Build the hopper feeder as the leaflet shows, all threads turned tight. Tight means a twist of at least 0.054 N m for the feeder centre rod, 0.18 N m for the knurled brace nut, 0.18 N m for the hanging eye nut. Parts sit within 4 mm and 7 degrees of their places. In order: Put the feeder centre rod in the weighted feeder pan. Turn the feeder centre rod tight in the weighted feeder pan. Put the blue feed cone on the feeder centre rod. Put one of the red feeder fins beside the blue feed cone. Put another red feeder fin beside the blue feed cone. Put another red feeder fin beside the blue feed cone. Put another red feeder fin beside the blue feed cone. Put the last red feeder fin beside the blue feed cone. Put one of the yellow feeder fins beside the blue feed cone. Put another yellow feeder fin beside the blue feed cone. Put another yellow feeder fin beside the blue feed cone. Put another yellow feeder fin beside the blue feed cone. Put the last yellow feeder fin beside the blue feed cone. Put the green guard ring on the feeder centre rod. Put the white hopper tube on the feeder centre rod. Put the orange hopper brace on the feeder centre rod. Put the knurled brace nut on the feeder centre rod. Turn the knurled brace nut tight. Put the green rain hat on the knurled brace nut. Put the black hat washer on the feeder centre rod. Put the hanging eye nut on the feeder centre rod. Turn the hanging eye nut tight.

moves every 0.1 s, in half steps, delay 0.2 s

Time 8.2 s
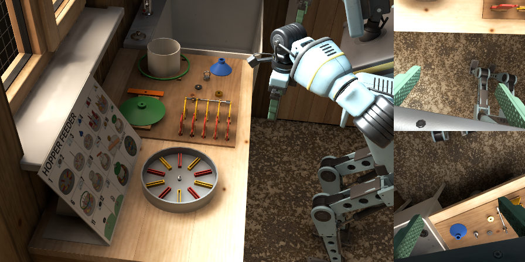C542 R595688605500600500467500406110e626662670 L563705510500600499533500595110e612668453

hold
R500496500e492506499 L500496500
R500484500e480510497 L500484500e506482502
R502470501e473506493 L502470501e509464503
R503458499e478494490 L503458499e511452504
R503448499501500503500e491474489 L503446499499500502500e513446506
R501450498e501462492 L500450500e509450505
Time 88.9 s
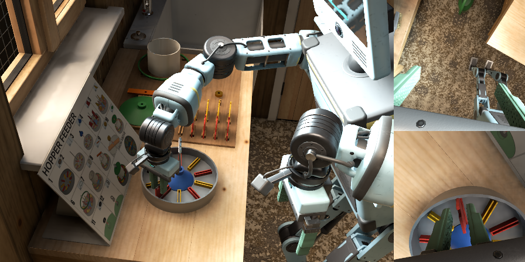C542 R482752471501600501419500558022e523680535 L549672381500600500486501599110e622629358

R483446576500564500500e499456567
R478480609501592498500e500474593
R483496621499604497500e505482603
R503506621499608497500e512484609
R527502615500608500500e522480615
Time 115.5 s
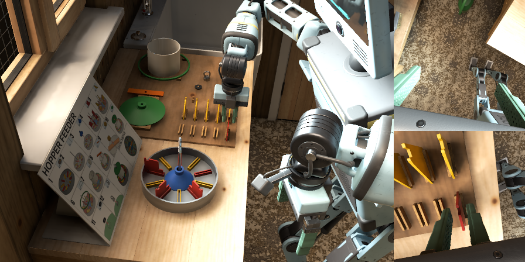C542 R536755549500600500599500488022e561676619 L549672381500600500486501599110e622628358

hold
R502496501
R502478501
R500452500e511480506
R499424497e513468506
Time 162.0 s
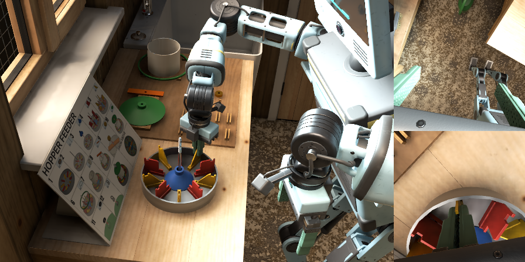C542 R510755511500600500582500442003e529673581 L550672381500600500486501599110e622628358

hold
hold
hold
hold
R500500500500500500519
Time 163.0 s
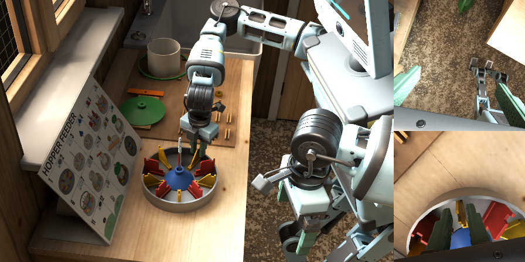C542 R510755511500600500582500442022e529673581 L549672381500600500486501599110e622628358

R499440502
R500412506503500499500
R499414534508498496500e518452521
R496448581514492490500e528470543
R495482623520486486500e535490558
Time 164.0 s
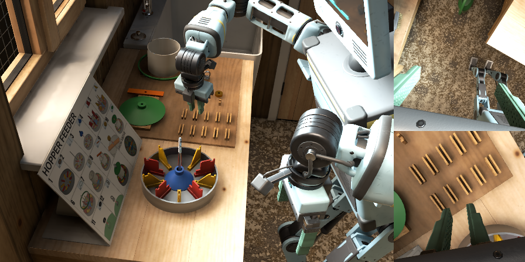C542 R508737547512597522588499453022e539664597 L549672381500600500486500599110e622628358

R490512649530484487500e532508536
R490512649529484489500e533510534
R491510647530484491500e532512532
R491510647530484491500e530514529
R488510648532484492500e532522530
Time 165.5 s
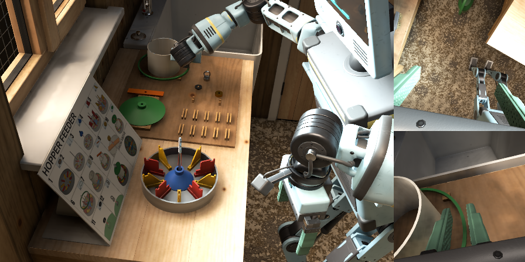C542 R502753644511557581599499487022e560682619 L549673381501600500486501599110e622628358

hold
hold
R500520500
R502538501
R502544501
R500540500500500500478
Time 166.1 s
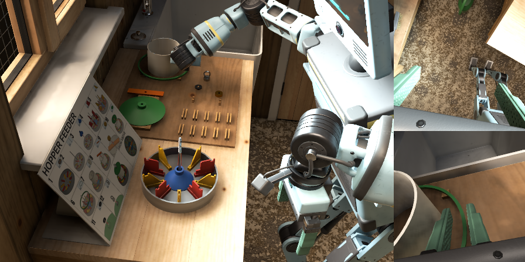C542 R502756644510557582599500488022e559683618 L549672381500600500486500599110e622628358

R500526500
hold
hold
R500496500
R500478500
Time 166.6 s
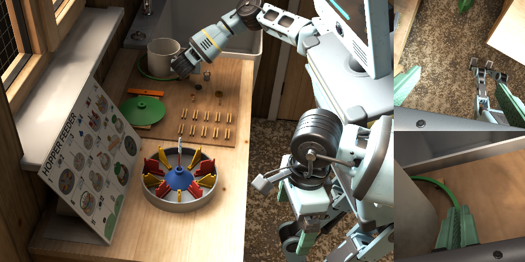C542 R502764644510556582599500488006e556687616 L549672381500600500486501599110e622628358

R500454500
R500428500
R500406500e533468522
R498396499500498500500e532466519
R494396494500494500500e527468515
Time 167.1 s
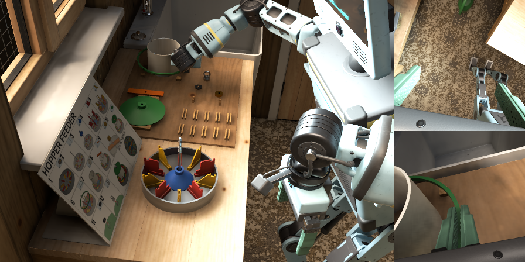C542 R502755644510557582599500488006e560684618 L549672381500600500486501599110e622628358

R471414467500480500500e511474506
R446436433502464501500e493482496
R428452408502450501500
R422466394500442500500
R425472384500438500500
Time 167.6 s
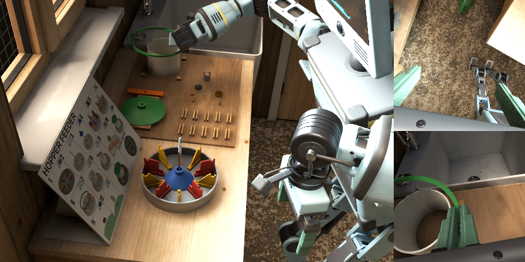C542 R496730636498557582600500503006e565676621 L550672381500600500486501599110e622628358

R431472378499436502500
R444472371499436502500
R456472367500438500500e483482488
R469472365500438500500e484480486
R479472362500438500500e490482492
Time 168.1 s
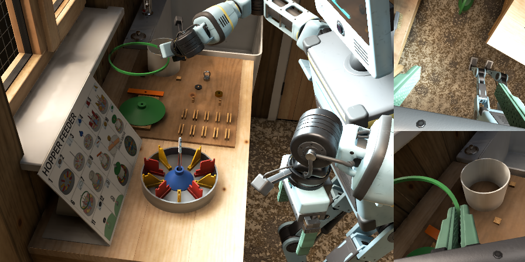C542 R478722605453557568582500557006e559673618 L549672381500600499486501599110e622628358

R486472360499438502500e490484492
R492478360500438500500e484486486
R501480359498438499500e485486487
R510488358498440499500e479488480
R524494358497442501500e479490480
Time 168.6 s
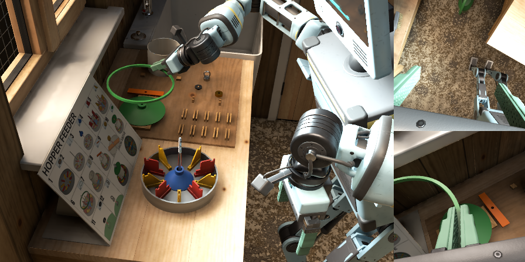C542 R472715567424556532538499593006e555668614 L549672381500600500486501599110e622628358

R536500362500444500500e476490477
R541502364500446500500
R543514373498450499500
R534536406498462499500
R522562442500476500500
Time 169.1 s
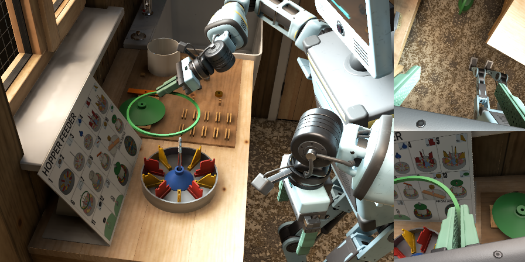C542 R480713529419557488485499599006e548665607 L549672381500600499486501599110e622628358

R508582475
R500588494e482542490
R500590500498500499500
R500586500
R499572502
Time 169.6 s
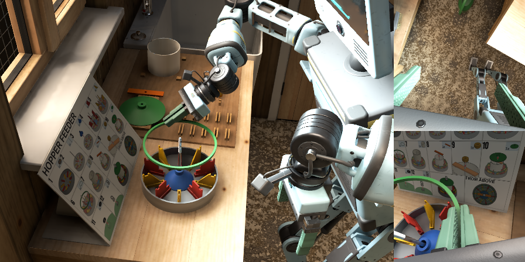C542 R485730515423557472466499594006e541673602 L549672381500600499486501599110e622628358

R501554503
R502530501
R500510500
hold
hold
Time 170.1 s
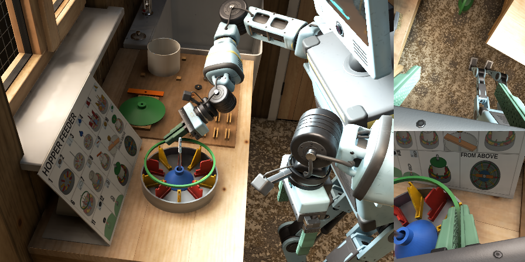C542 R485747515423557472466500594006e539683599 L549672381500600500486501599110e622628358

R500502500502500501500
R499506497506500502500
R499510497508500503500
R499512497
R500512500
R500512500
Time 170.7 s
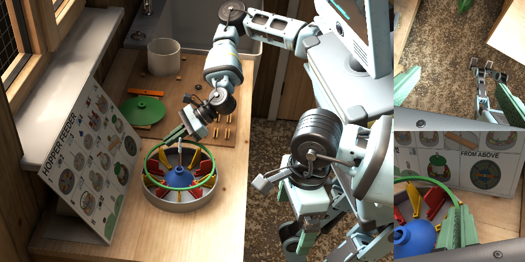C542 R485748514422557474466496594006e538684598 L549672381500600500486501599110e622628358

R500512500
R500512500
R500510500
R500500500
hold
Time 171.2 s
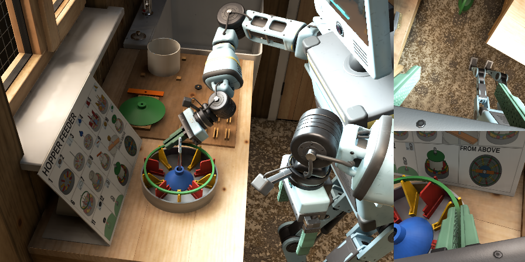C542 R485751514422557474466496594006e538686597 L549672381500600500486501599110e622628358

hold
hold
hold
hold
R500500500500500500510
hold
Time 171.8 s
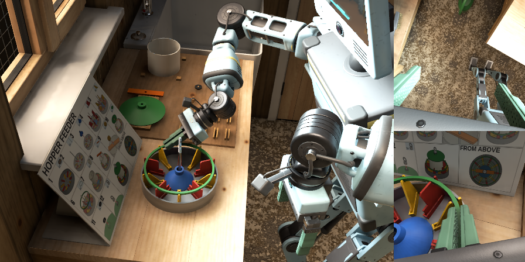C542 R485751514422557474466496594006e538686597 L549672381500600500486501599110e622628358

hold
hold
hold
R500486500
R502466501
R500440506500502500500
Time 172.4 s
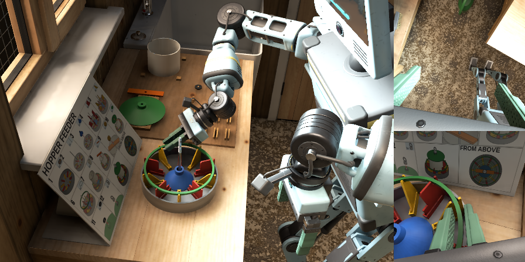C542 R485751514422557474466496594016e538686597 L549672381500600500486501599110e622628358

R499420515501508496500
R499426552503528491500
R500456599504554480503e520454523
R502480632503572472500
R505490643500580468500
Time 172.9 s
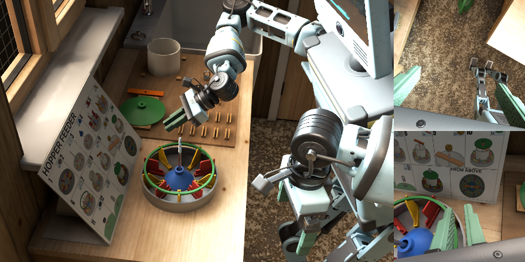C542 R485735522422561486480496598016e540676601 L549672381500600500486500599110e622628358

R508494646494582468500
R510496645489582471500
R512496641486582474500e533494528
R511494637483582475503
R512492635478582478500
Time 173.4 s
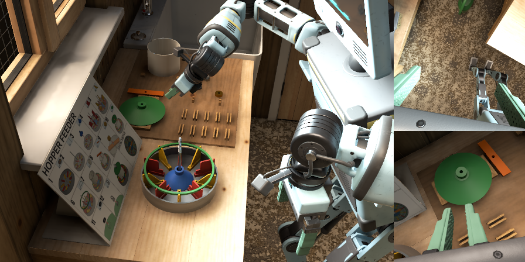C542 R486732560450581531549497587019e548672609 L549672381500600500486500599110e622628358

R510494632475582481500
R509494630473582487500
R509492625472582490500e531500521
R507492625472582497500
R503490623472582501503
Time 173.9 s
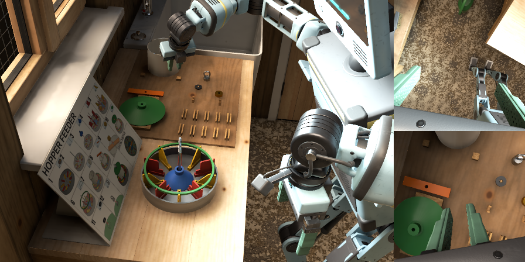C542 R489730596492594533596498529022e558673617 L549672381500600500486500599110e622628358

R502492621471580505500
R498492620473578510500
R499508603479566512500
R498530575486550510500
R497544546492530506500
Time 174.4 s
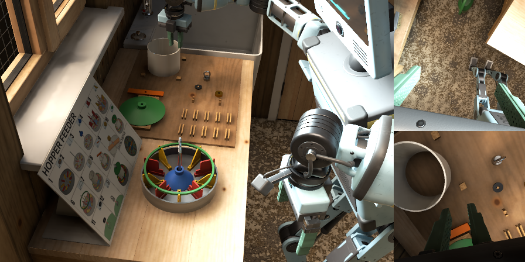C542 R490728628504600506590499456025e565674621 L549672381500600500486500599110e622628358

R497548520497514503500
R498534506
R499514502
R500502500
hold
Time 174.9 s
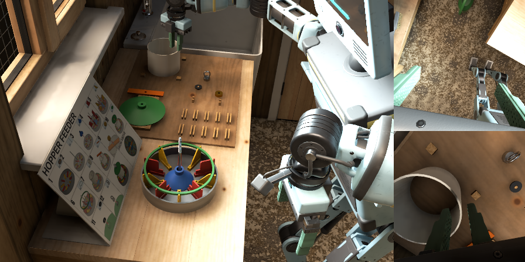C542 R489738637500600500579499439025e565678621 L549672381500600500486501599110e622628358

hold
R500512500
R500528500
R502540501
R502542501500500500475e501502498
R500530500
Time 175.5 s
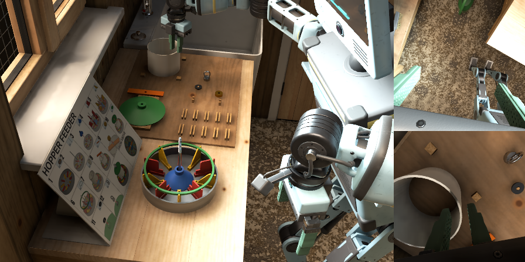C542 R489741637500600500580500439025e565678621 L549672381500600500486501599110e622628358

R500512500
hold
hold
R500488500
R500466500
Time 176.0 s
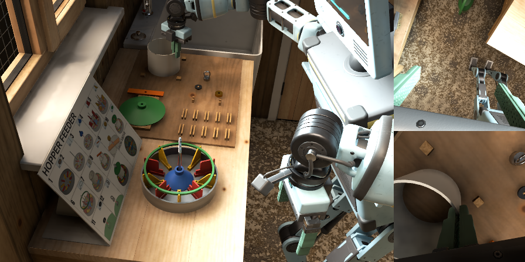C542 R490747637500600500580500439003e564679621 L549672381500600500486500599110e622628358

R499436497
R501410496
R503398484502496501500
R506402462500490500500
R510418432500484500500
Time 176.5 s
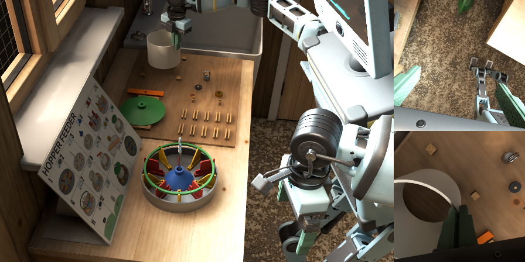C542 R490735636500600500580500439003e565676622 L549672381500600500486501599110e622628358

R515436399500476500500
R516452379500470500500e509484505
R518464371498470499500
R519468369498470499500
R519468369500470500500
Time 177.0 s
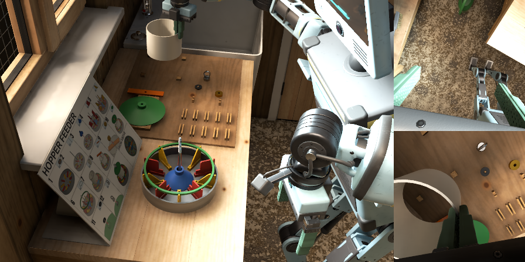C542 R493714616500600501589500454003e569672623 L549672381500600499486501599110e622628358

R519470367500468500500
R519470367498468499500e463474477
R519468367498468499500
R517466368498470499500
R519470369498470499500
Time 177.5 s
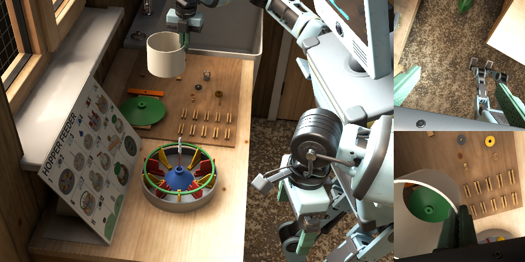C542 R498706581500600501598500481003e563667619 L549672381500600499486501599110e622628358

R519470369498470499500e444466447
R519470369500470500500e444462435
R519472369500468500500e445460431
R519484369500468500500e442470421
R517488367497470501500e448470417
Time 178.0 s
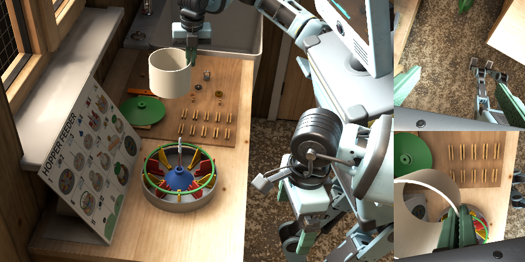C542 R503697546500600500600500510003e549658606 L549672381500600499486501599110e622628358

R519496367498470499500
R519498369500470500500
R516518389499474502500
R512544422497480501500e472510440
R506568458e482520471
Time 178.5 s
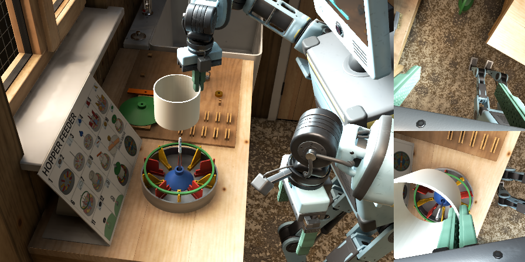C542 R508694510500600501593499538003e534652582 L549672381500600499486501599110e622628358

R501582485500496500500
R499588497
R499592502
R499578502
R499562502
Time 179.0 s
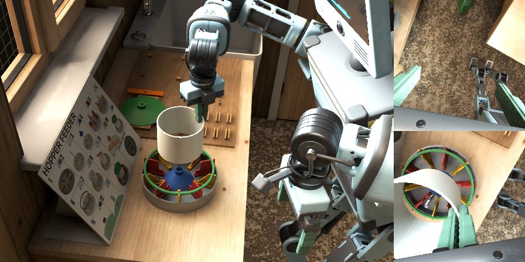C542 R510713498500600500588499547003e528658573 L549672381500600499486501599110e622628358

R500538500
R500516500
hold
hold
R500500500
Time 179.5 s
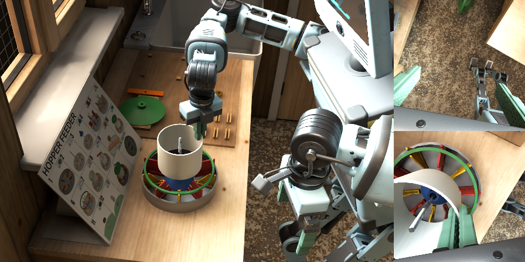C542 R510727499500600500588500547003e527666574 L549672381500600500486501599110e622628358

R500504500497500501500e501496503
R500508500
R500510500
R498510499
R498512499
R500510500
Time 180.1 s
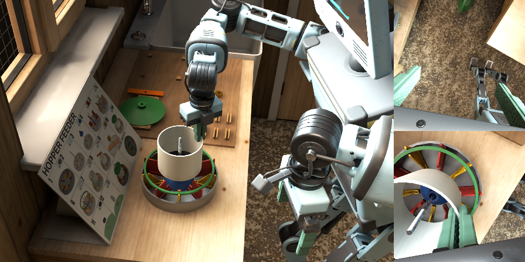C542 R510728498500600499588500547003e527666574 L549672381500600500486500599110e622628358

R500510500
R500510500
R500512500
R500510500
R500510500
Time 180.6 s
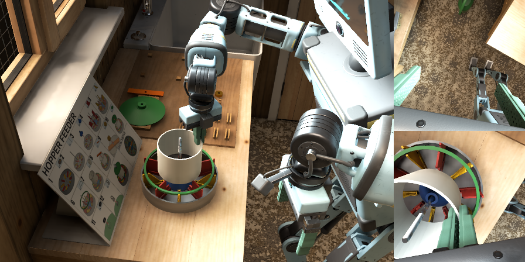C542 R510732498500600499588500547003e527668574 L549672381500600500486501599110e622628358

R500510500
R500512500
R500512500
R500510500
R500510500
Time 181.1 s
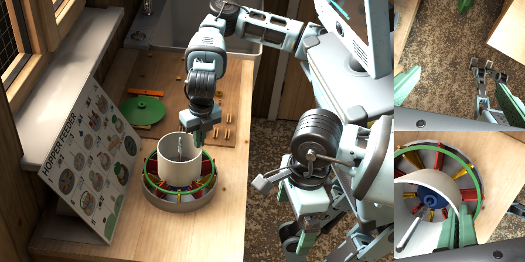C542 R510735498500600499588500547003e526670574 L549672381500600500486501599110e622628358

R500510500
R500510500
R500510500
R500510500
R500500500
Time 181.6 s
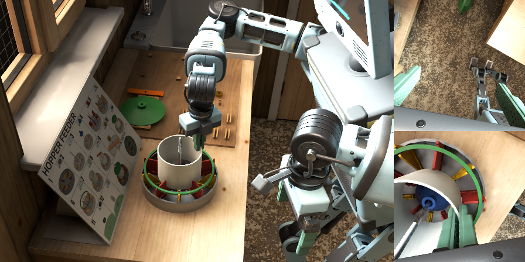C542 R510738498500600499588501547003e526671574 L549672381500600500486501599110e622628358

hold
hold
hold
hold
hold
R500500500500500500517
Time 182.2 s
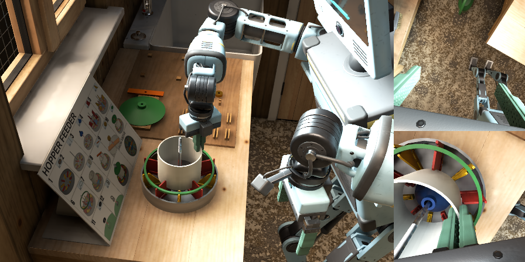C542 R510738498500600499588501547003e526672574 L549672381500600500486501599110e622628358

hold
hold
hold
hold
R499486502
R499464502
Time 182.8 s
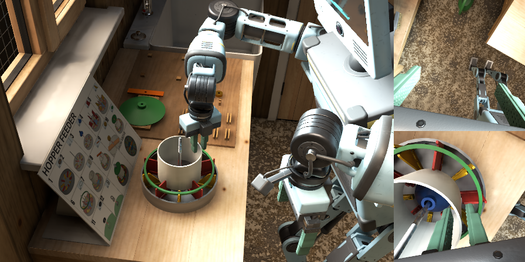C542 R510738498500600499588501547020e526672574 L549672381500600500486501599110e622628358

R488454523502494501500
R468460559503486503504
R450480591505478504500
R440504611507470504506e531504570
R436518616507468504500e535504567
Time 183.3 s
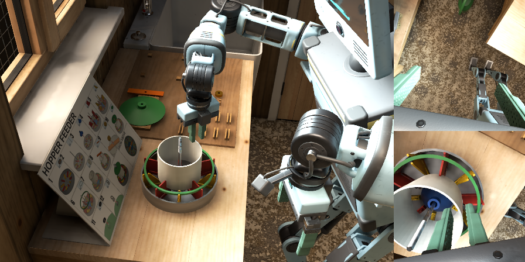C542 R507730504499600501586501551021e528668578 L550672380500600500486500599110e622628358

R435520617506468506500
R435520617506468506500
R435524617506468506505
R433522617506468508500e531512544
R435520617506468508500e530508537
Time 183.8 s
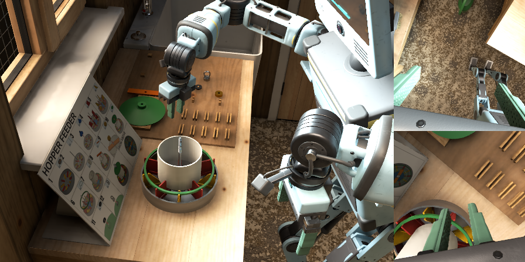C542 R490734535494600505568500574027e537671596 L549673381500600500486500599110e622628358

R435520617505468510500e525514532
R433518617505468510505e520512523
R433524617506468508500
R432520614505468510500
R435524613503468509500
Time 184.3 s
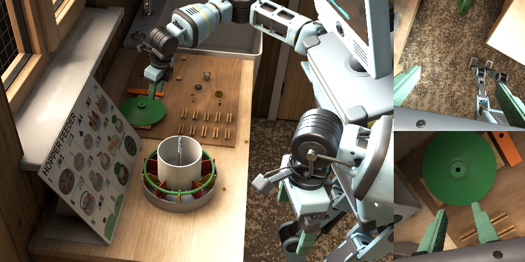C542 R472740567485599507543501590037e544675605 L549673381500600500486500599110e622628358

R435522611503470509503
R446532592503474509500
R462546563502482507500e485524482
R478554535501488504500e485524482
R487552513e490524486
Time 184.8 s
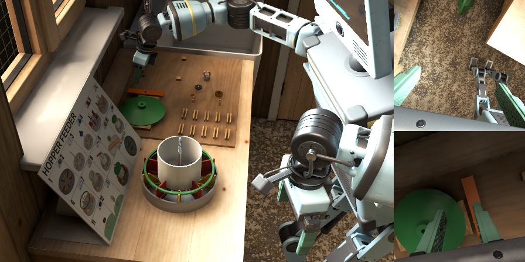C542 R455746597477597504517500599040e544681605 L549672381500600500486501599110e622628358

R495538503e494518492
R500518500
hold
hold
R498504499
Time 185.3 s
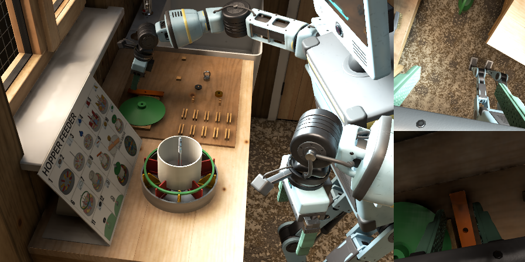C542 R452757602475597503512500599040e541686602 L549672381500600500486501599110e622628358

R498518499
R499532497
R500540500
R500536500500500500460
R500524500
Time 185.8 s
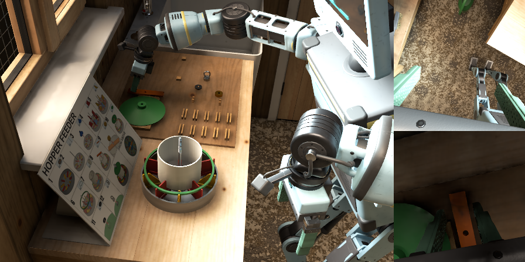C542 R452761601475597503512500599040e541688601 L549672381500600500486501599110e622628358

hold
hold
R500498500
R500478500
R500454500
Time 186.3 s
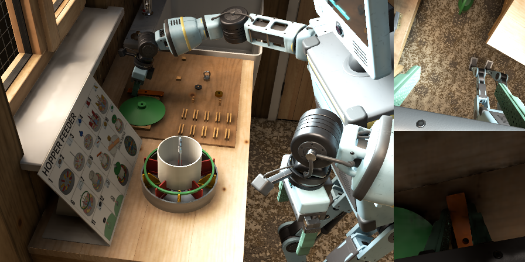C542 R452766601475597503512500599025e540690600 L549672381500600500486501599110e622628358

R504426495500502500500
R508408484500506500500e516448520
R518406458500518500500
R531420426498530499500
R541438404501540498500
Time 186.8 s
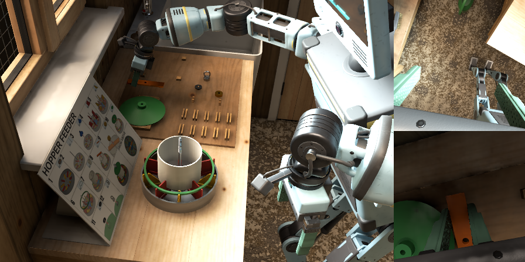C542 R453751600474597504514500599025e543683603 L549672381500600500486501599110e622628358

R545442393501544498500
R548446388499546497500e490468486
R548448388499546497500e481466475
R548448388499546497500e472466463
R549448386501546498500e470466456
